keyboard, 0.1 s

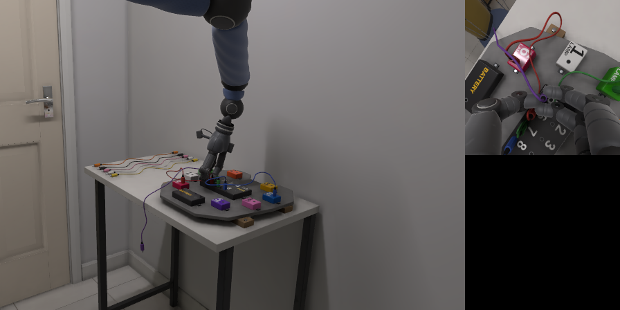R -62 462 1327, -28 96 -4, 27 12 96, 0, tips 0 -12 156, 15 10 159, -15 -2 155. Base. Camera 1335, 2 27 96, 100 -6 0

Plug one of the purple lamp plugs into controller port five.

-
